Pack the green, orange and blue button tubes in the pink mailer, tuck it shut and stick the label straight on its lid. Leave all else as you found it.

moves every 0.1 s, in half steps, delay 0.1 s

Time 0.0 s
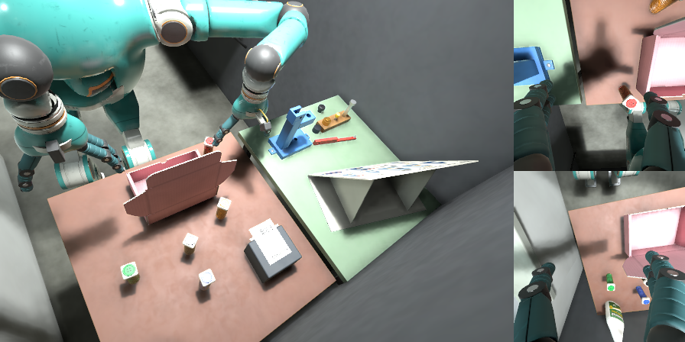C555 R446629318499600500589501546126t500425646i512574647m488574647e378583291 L528653374500600501411500455126t500575645i512426647m488426647e552606443

hold
Le502508499
Le503522495
Le504534492
R504502492499498498500t500505500i500495500m500495500 L506502495501500502500t500495500i500505500m500505500e504534486
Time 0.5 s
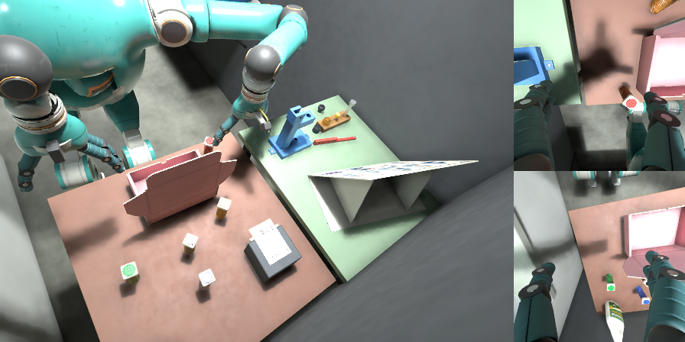C555 R446629318500600500589501546126t500425646i512574647m488574647e378583291 L528652374500600501411500455126t500575645i512426647m488426647e552608442

R513506463492492494500t500512500i500488500m500488500 L532510476508502504500t500488500i500512500m500512500e505502475
R523514434488486489500 L557520459515504506500t500488500i500512500m500512500e508490457
R538514421486482486500t500510499i500490499m500490499 L574520445516504507500t500490500i500511500m500511500e510508437
R553514424486482486500t500507500i500489500m500489500 L575520440518504509500t500493500i500511500m500511500e509524424
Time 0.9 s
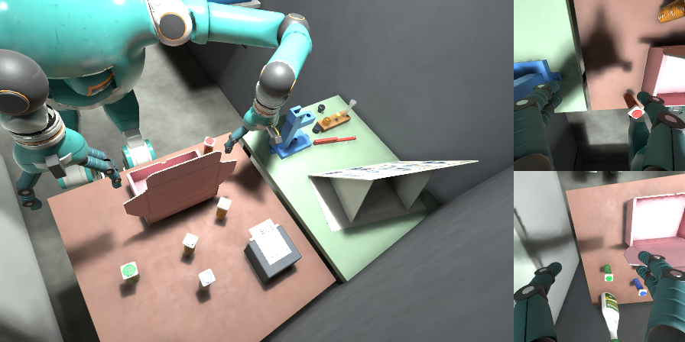C555 R450631308505600494585499552109t500436646i512562647m488562647e377584290 L536655368497600508410501456108t500564646i512438647m488438647e553611437

R571506435483482486500t500506500i500489500m500489500 L571512432516506507500t500494500i500511500m500511500e505516410
R581506447483482486500t500505500i500488500m500488500 L564502424515506506500t500495500i500511500m500511500e499508396
R589508459484484484500t500506500i500489500m500489500 L540488417515504506500t500494500i500511500m500511500e492496389
R592514469486484486500t500507500i500489500m500489500 L510474413512504505500t500493500i500504500m500504500e485472387
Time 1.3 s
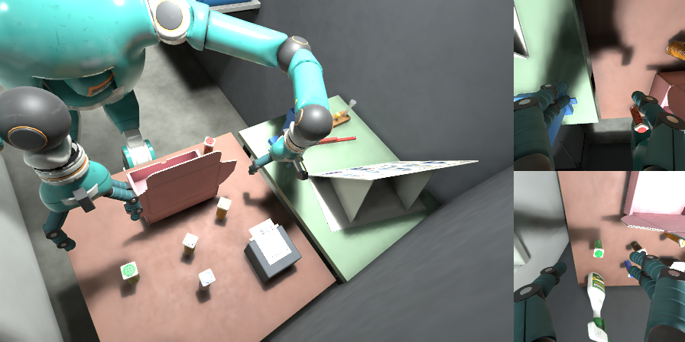C555 R466633294517597484577497564089t500444646i512549647m488549647e383587290 L551657353491597521409500459089t500556646i512450647m488450647e554615417

R595522480486484486500t500508500i500495500m500495500 L477466417511504504500t500492500i500504500m500504500e480454402
R595528488487484488500t500509500i500495500m500495500 L448466429511504504500t500491500i500503500m500503500e475450411
R593540492487486488500t500509500 L429478437511504504500t500502500i500502500m500502500e471468420
R589550493487486488500t500498500i500499500m500499500 L421494444508504504500t500499500i500505500m500505500e471480428
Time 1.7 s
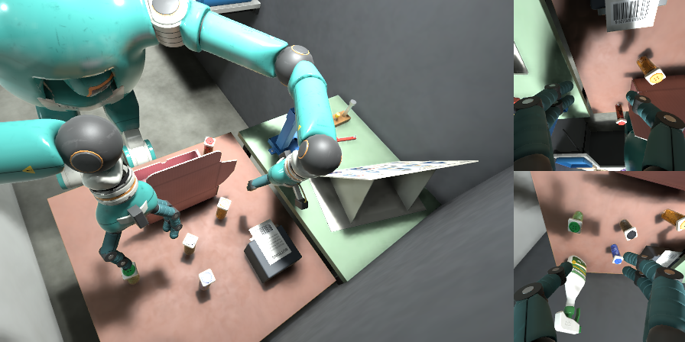C555 R486638289528593477569498573072t500453646i512542647m488542647e396591293 L544650337488594530408500462074t500547646i512456647m488456647e550607395

R577564495487486488500t500501500i500495500m500495500 L422520448508502504500t500498500i500501500m500501500e470484439
R569572494490488488500t500503500i500499500m500499500 L427538451508502504500t500495500e467486439
R560580494490488488500t500504500 L439556452505500503500t500500499i500500499m500500499e466490445
R549588493491488489500t500504500 L450570453504500502500t500498500i500503500m500503500e465504446
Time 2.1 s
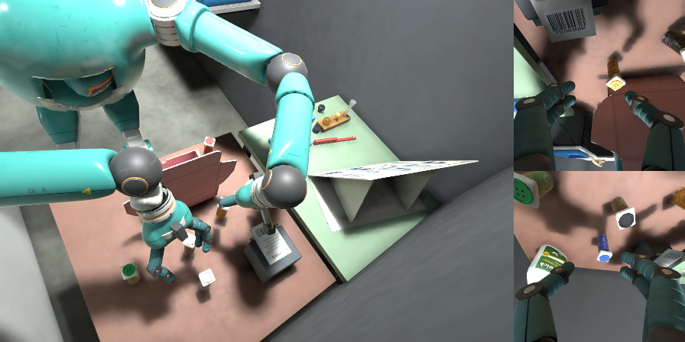C555 R502651287537589472561499579066t500456646i512539647m488539647e406599296 L528656326486592537407500464071t500546646i512457647m488457647e543603380

R530562495494492492500t500501500i500499500m500499500 L471552469t500501500i500500499m500500499e476508465
R512526498t500501500i500501500m500501500 L488522489t500496500i500502500m500502500e491504486
Rt500502500 L499500498498500501500t500498500i500498500m500498500
Ri500501500m500501500
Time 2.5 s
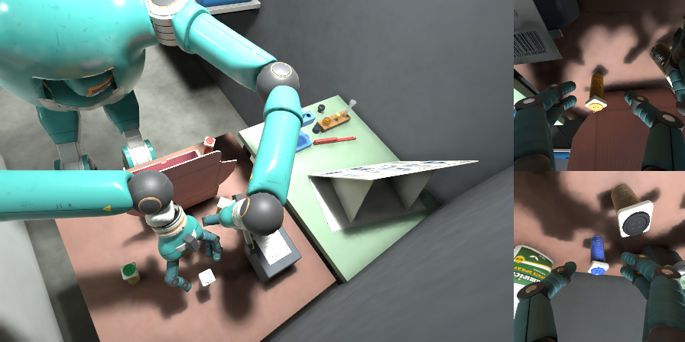C555 R508661286542586471557500582064t500458646i512539647m488539647e410607297 L523664320486591538407500464069t500545646i512459646m488459646e538604372

L501500502
hold
R501500502t500503500i500497500m500497500 Lt500498500i500503500m500503500
R508516494t500511500i500489500m500489500 L496514511t500489500i500511500m500511500
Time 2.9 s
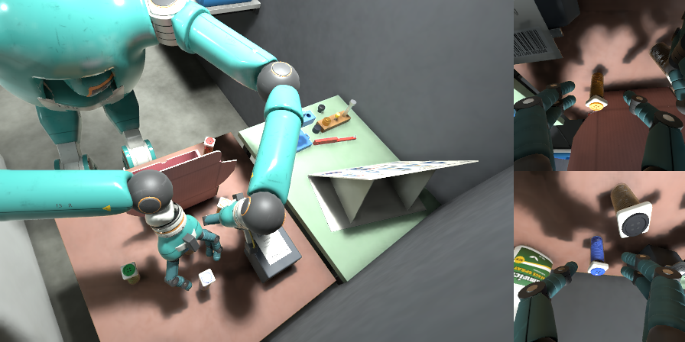C555 R508662286542586471557500582063t500459646i512539647m488539647e410607297 L523664321485591538407500464069t500544646i512457646m488457646e538604372

R517536486t500512500i500488500m500488500 L495530525t500488500i500512500m500512500
R519546482498502501500t500512500i500488500m500488500 L494540534t500488500i500512500m500512500
R517538486t500513500i500487500m500487500 L493540532t500488500i500512500m500512500
R509524489t500513500i500487500m500487500 L494528524t500487500i500512500m500512500
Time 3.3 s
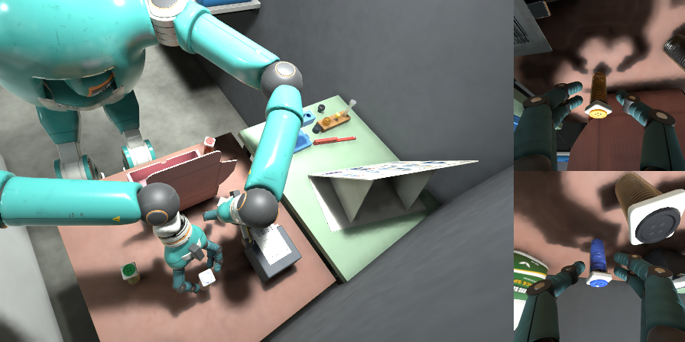C555 R511669283542586470558500582038t500472646i512527647m488527647e413611299 L521671326485591538407500464045t500532646i512469647m488469647e541606376

R503510495t500503499i500498499m500498499 L498512513t500487500i500512500m500512500
Rt500507498i500495499m500495499 L500504503t500497499i500502500m500502500
Rt500508497i500494498m500495498 L500502500t500494498i500505499m500505499
R501498502 Lt500493497i500506498m500505498
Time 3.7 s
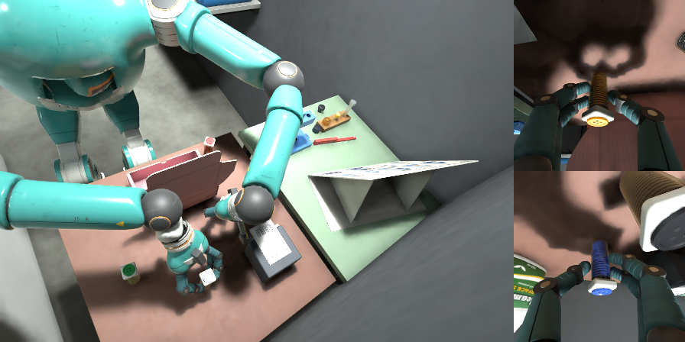C555 R512671282542586470558501582022t500480645i512520646m488520646e414613300 L521673328485591538407500464024t500521646i512479647m488480647e542607379

R500492500t500506498
R493476501
R483458501 Lt500496499i500505499m500502500
R459444504501504504500 L500494500t500497499i500504499m500501500
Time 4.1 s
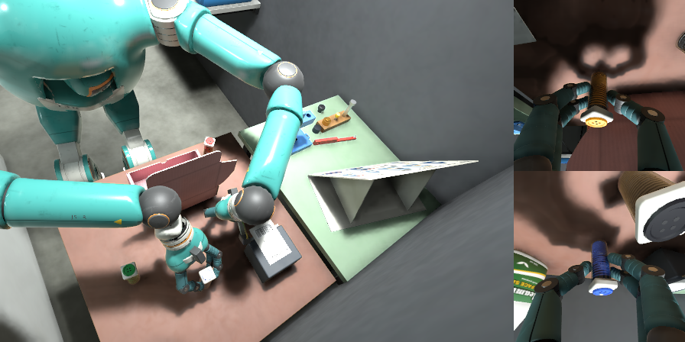C555 R511667282542586470558501582021t500481645i512520646m488519646e413612300 L521673328485591538407500464020t500519645i512480646m488482646e542607379

R431438508502506509500 L500486500
R414434510502508509500e434446469 L510470505
R409436514503510510500 L522456513499500498500
R409436519503510513500 L541446530497500497500
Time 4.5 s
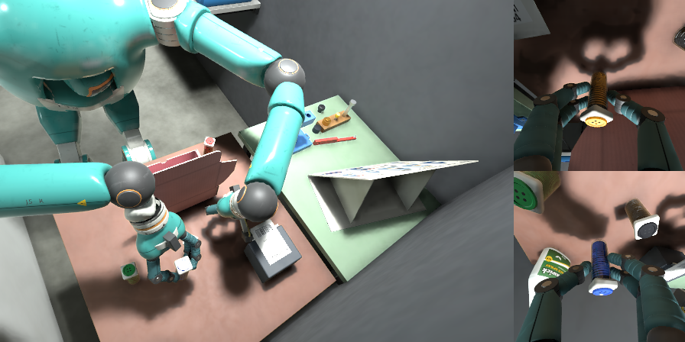C555 R498656284537588469561502579021t500481645i512520646m488519646e403603294 L522670329485591538407500464021t500519645i512480647m488482646e543606379

R410440524503510513500 L557442546497500497500
R410442529503510513500 L566444559497500497500
R409444535503510513500 L564444566497500497500
R412448545503512516500e475478498 L555448574497500497500e521464584
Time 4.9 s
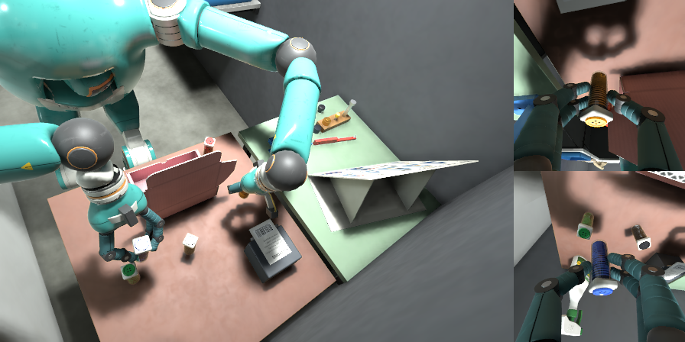C555 R476642290526591468567507574021t500481645i512520646m488519646e391593291 L534657339487593535407501464021t500519645i512480647m488482646e548599391

R415452554503512516500 L544452583497500497500
R425464569504512517500e479444510 L518460587497500497500
R436476583504514517500e499436517 L490468587497500497500
R464498596504514517500 L451486565497500497500
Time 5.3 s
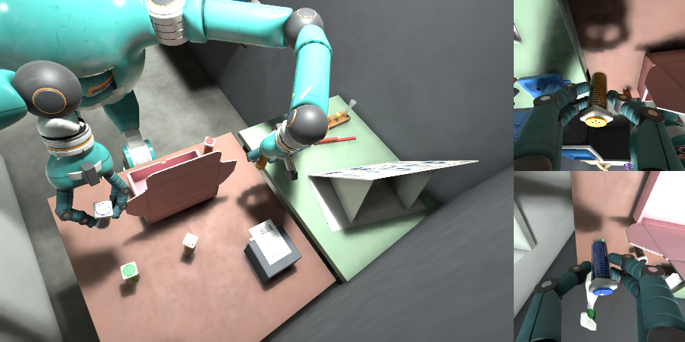C555 R459633303513594469572513568021t500481645i512520646m488519646e384586291 L541647357490594533407502464021t500519645i512480647m488482646e552593410

R490522600504514517500 L419508532500500497500t500496499i500505498m500502499
R503520568505510512500 L437512509t500495499i500506498
R502508527 L474506501500500500500m500503499
R500500506501500502500 Lt500496499i500505499m500501500
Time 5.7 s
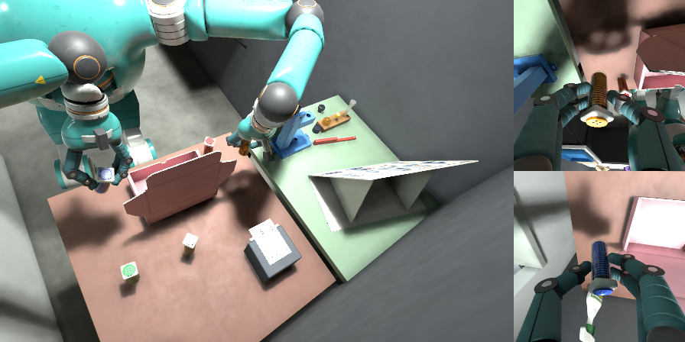C555 R456636320501595470576518562021t500481645i512520646m488519646e394581295 L529648364492594532407504464020t500519645i512480646m488482646e552591417

R500500500 Lt500497499i500504499
hold
B495498504
B484493513
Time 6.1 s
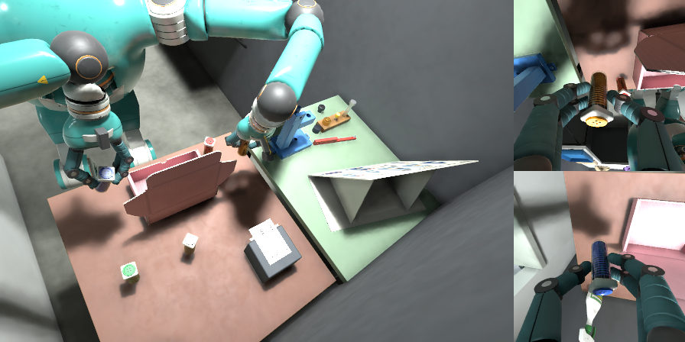C555 R456636320501595470576519563021t500481645i512520646m488519646e395581295 L528648364491594532407504464021t500519645i512480646m488482646e552591417

B470487524
B459482532
B450479539
B446476543
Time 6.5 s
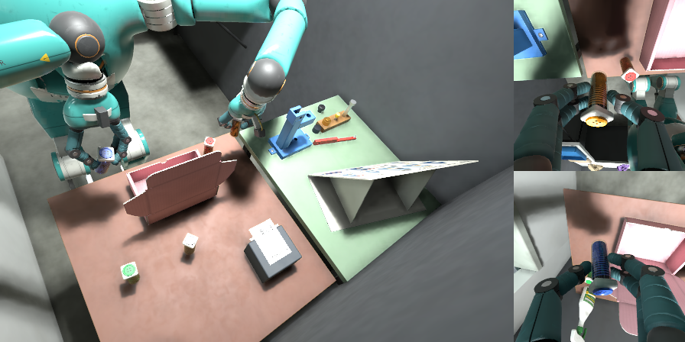C555 R452636333503596471571519568021t500481645i512520646m488519646e393581302 L521648383489594531410504457021t500519645i512480646m488482646e543591434

B444475545
B447476542
B452479538
B462484531
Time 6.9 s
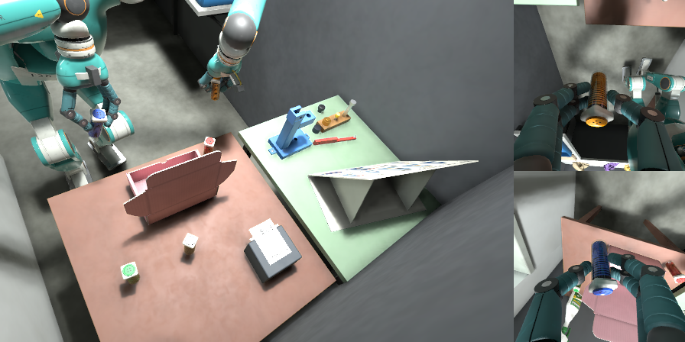C555 R442636356507595471561519577021t500481645i512520646m488519646e388581317 L504647414485594529416504445021t500519645i512480646m488482646e519591467

B473489522
B487494511
hold
hold
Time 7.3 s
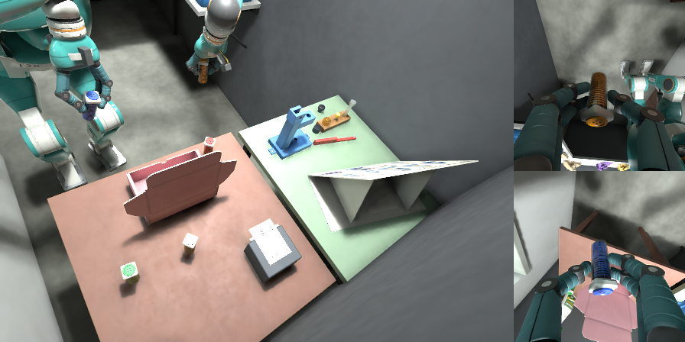C555 R437635365509595471557519580021t500481645i512520646m488519646e385581325 L496647426484595528420504441021t500519645i512480646m488482646e505591484

hold
hold
hold
hold
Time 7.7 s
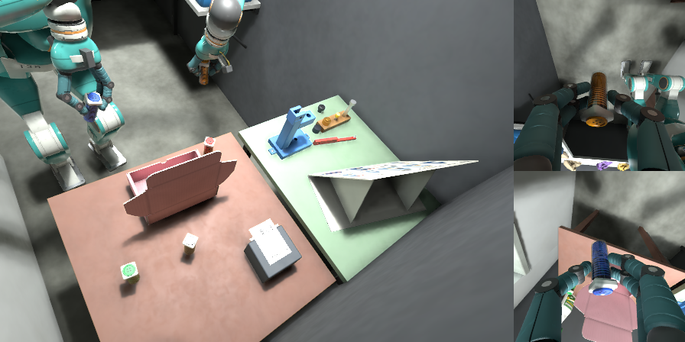C555 R438636364509595472557519580021t500481645i512520646m488519646e385581324 L496647425483594528419504441021t500519645i512480646m488482646e506591483

R507504496500502500500
R537518479500512506500
R571536461502524512500
R590540448502528514500
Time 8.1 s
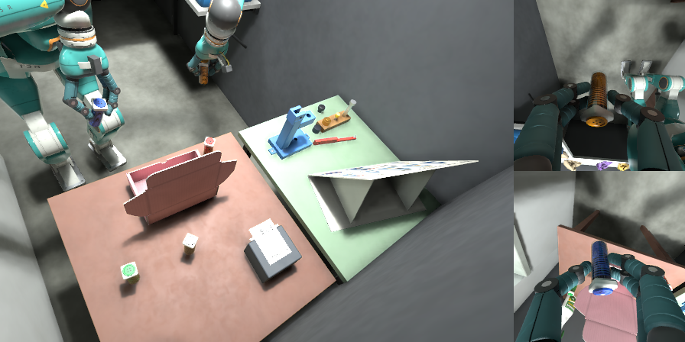C555 R443638361504596471561520577021t500481645i512520646m488519646e387583325 L496647425483594528419504441021t500519645i512480646m488482646e506591483

R590536442502528514500
R586528443500526513500
R580528443499526511500
R568534453501522510500
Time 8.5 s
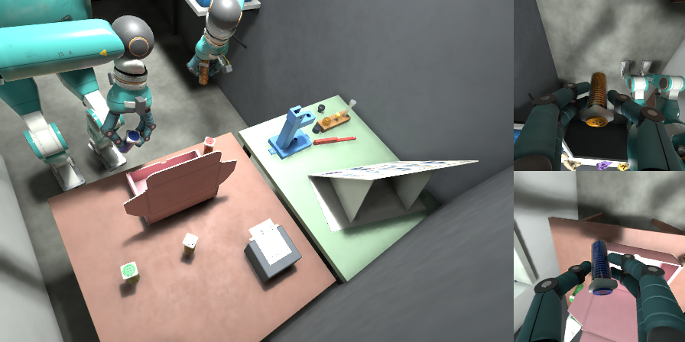C555 R462645349488596473573526563021t500481645i512520646m488519646e399590334 L496648425483594529419504441021t500519645i512480646m488482646e506591483

R556546463502520509500
R546556471501518507500
R527568485498510504500
R509576498e512538514
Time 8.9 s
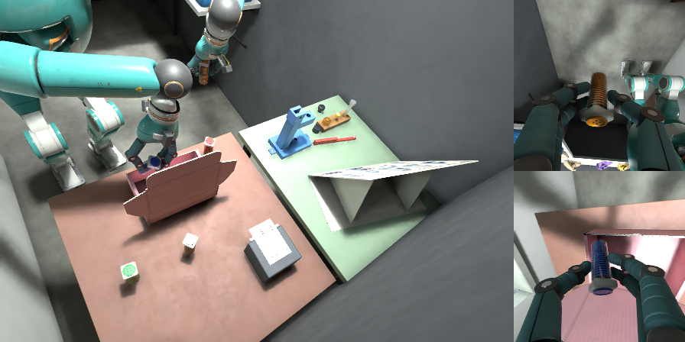C555 R473655341479595477580531552021t500481645i512520646m488519646e411598347 L496648425483594529419504441021t500519645i512480646m488482646e506591483

R501572502e503530500
R502556499
R508538488
R515522477
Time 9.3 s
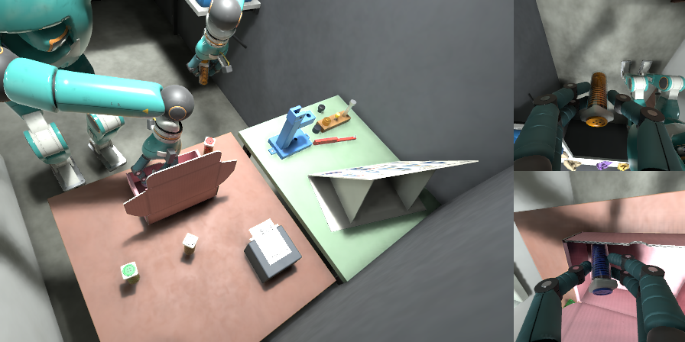C555 R474669341479595476580531552021t500481645i512520646m488519646e413606349 L496648425483594529419504441021t500519645i512480646m488482646e506591483

R516520476
R513526478
R510528481
R507528486
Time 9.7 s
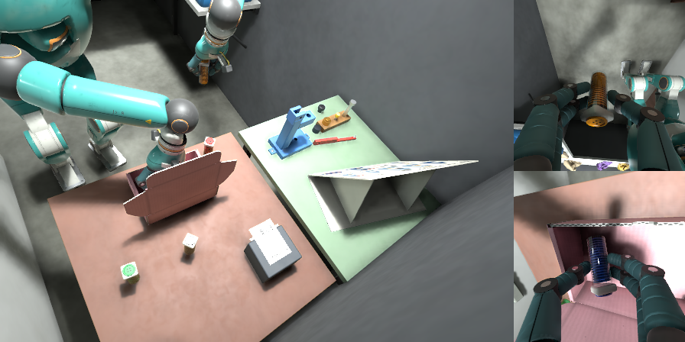C555 R477672336479595476580531551022t500480645i512519646m488519647e415610354 L496647426483594528420504441021t500519645i512480646m488482646e506591483

R505522493
R505518496
R503510497
hold
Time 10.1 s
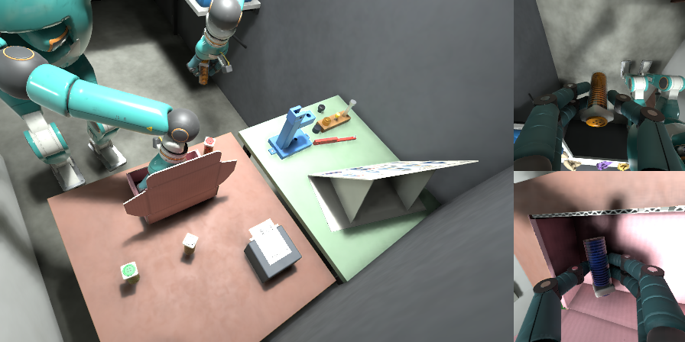C555 R478676334479595476580531552022t500480645i512518646m488520647e417613359 L496648425483594529419504441021t500519645i512480646m488482646e506591483

hold
R502504499500502500500t500505499i500498500m500496499
Rt500502500i500499500m500499500
R500498500t500499500i500501500m500501500
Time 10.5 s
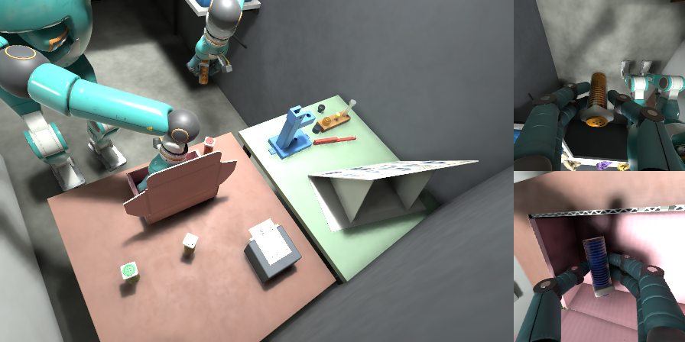C555 R478676334479595476580531551022t500479646i512518646m488519646e417613359 L496647426483594528419504441021t500519645i512480646m488482646e506591483

R500490500t500498499i500503500m500503500 L501500492499500498500
R502460499t500497499i500504500m500504500 L498500454491504489500
R502432499499500498500t500496500i500504500m500505500 L496502417485506479500
R496426498498496494500t500489500i500512500m500511500 L495500407482506476500
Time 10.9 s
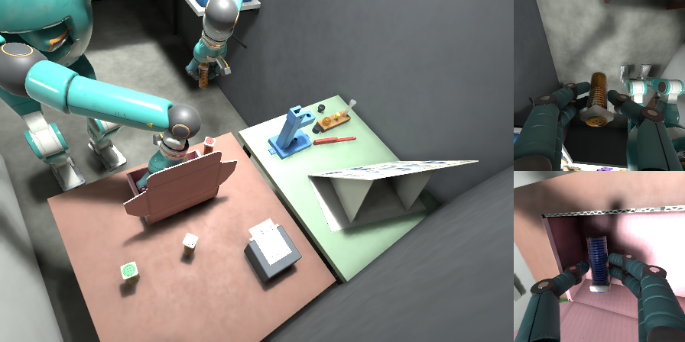C555 R478670334479595476580531551028t500477645i512521646m488522647e417612359 L496648419489596525419505442021t500519645i512480646m488482646e506591481

R489436496497492490500t500484500i500517501m500516500 L496498414482506479500
R482442491495492488500e458448428 L497498422483506480500
R473454486493490485500e444450424 L498498426486506480500
R462466480493486482500i500504500 L499498425486506480500
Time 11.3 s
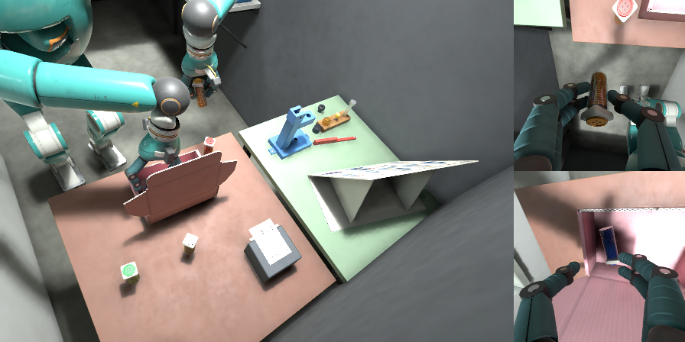C555 R475657333487595472579527555058t500462645i512536647m488537647e410600345 L496648400506599513417512445021t500519645i512480646m488482646e508592467

R453474469492484478500 L498500418483506480500
R445478460489482475500 L498504405481506477500e491500434
R439484449488480473500 L499508396479506476500e486502428
R437492444491480474500 L499512393480508473500e485506426
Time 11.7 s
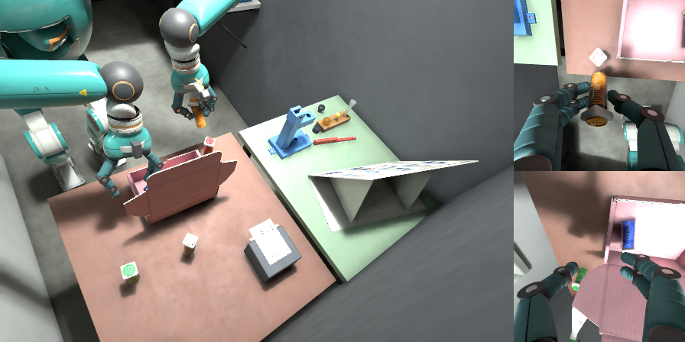C555 R465652325507593464576518563061t500460645i512539647m488539647e393593327 L496648381522598500417519447021t500519645i512480646m488482646e507592454

R440500438491480474500 L499520396480508473500t500495499i500505499m500503500
R448506432488478473500 L499526396480508473500t500495498m500503499
R458516426488478473500e391512461 L500538403481508477500t500494498i500506498
R473524418488480473500 L500554416482506479500i500507498m500504499
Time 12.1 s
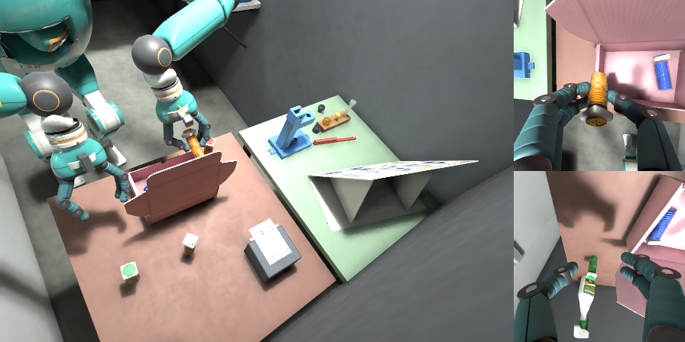C555 R453653311531586460568509573061t500460645i512539647m488539647e368593313 L497653358540590485419527448020t500519645i512480647m488482646e503595437

R493532417488480473500 L502568438486504483500
R518540422488480473500 L504576465
R543544430488480471500 L507574486
R563544441488480471500 L503562497501500502500t500495499i500506499m500502499
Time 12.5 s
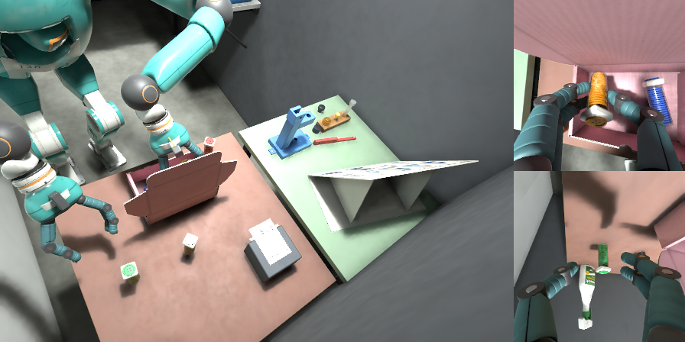C555 R454660294554574460557503582062t500460645i512539647m488539647e352599308 L497667346548585477420531448020t500518645i512480646m488483646e499603427

R559536461491484477500 L498544504504498502500t500496499i500505499
R533518483495492488500 L492530512510496505500
R510504497 L490524516512496508500
L493522514512496508500
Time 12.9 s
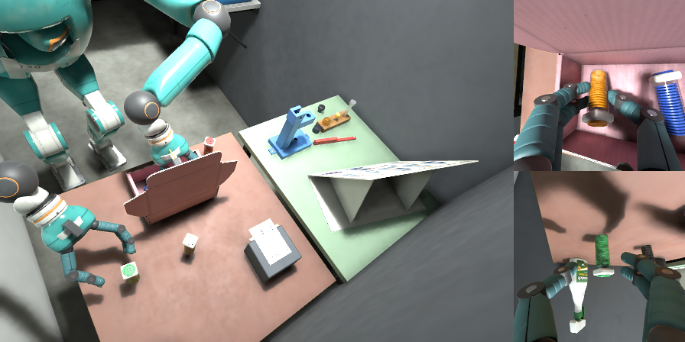C555 R464665287567564462549500587062t500460645i512539647m488539647e354608308 L497676348546587482420531448020t500519645i512480646m488482646e498608425

L494520508509498508500t500494498m500503499
Li500506499m500504499
L498506501i500507499
hold
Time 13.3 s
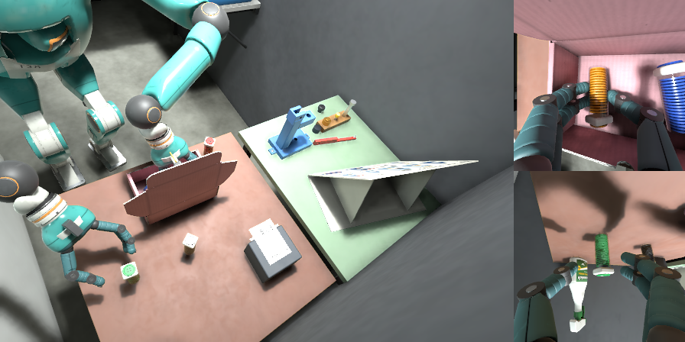C555 R464665288567564462549500587062t500460645i512539647m488539647e354608308 L496678349543589486420531448021t500519645i512479646m488482647e498610424

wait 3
R502500499
R503500497
hold
hold
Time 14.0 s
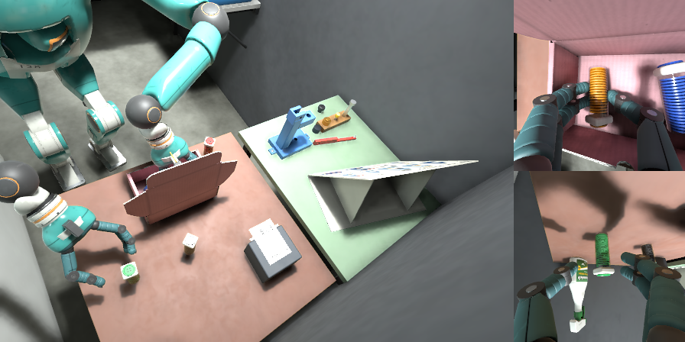C555 R464665287567564462549500587062t500460645i512539647m488539647e354608308 L496678349543589486420531448021t500519645i512479646m488482647e498610425

hold
R516516494t500508500i500492500m500492500 Lt500497499i500504499m500503499
R532530488500498500500t500512500i500488500m500488500e535510507 L498502501t500499500i500501500m500501500
R535532489t500512500i500488500m500488500e541514508 L500498500t500501500i500499500m500499500
R529522491t500512500i500488500m500488500 L500486500t500503500i500497500m500497500
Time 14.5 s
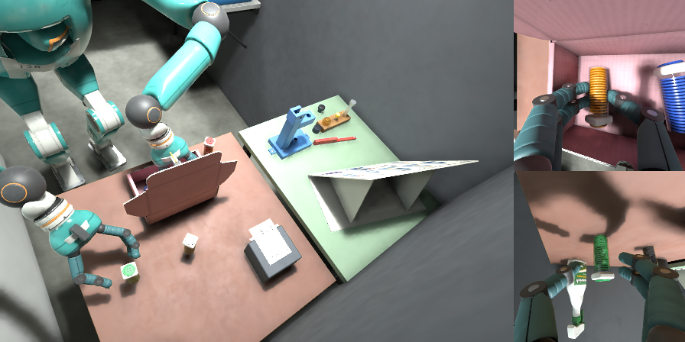C555 R467669286567564463549500587050t500466645i512533647m488534647e358610308 L496678349543589487420531448022t500519645i512479646m488481647e498610425

R515516496t500512500i500488500m500488500 L500454500t500504500i500496500m500496500
R506502498t500511500i500488500m500488500 L500424500500502500500t500508500i500493500m500492500e501454504
Rt500503499i500497499m500497499 L501426504502510499500t500507500i500495500
Rt500505498i500495498m500496498 L505440506503520500500i500497500
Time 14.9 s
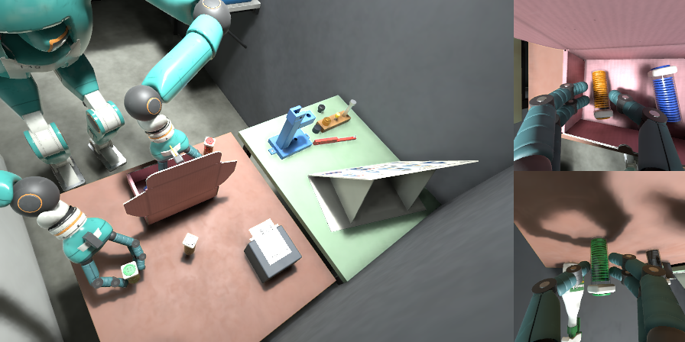C555 R471671285567564463549500587024t500479646i512520647m488520647e362612309 L496669349543589486420531449031t500524646i512475647m488477647e498605425

R500500500t500506497 L509456508503528503500
R500492500t500507498m500496499 L512464508503534503500
R494474502i500495499 L513470510503538500500
R485456504501502502500 L515470511503538500500
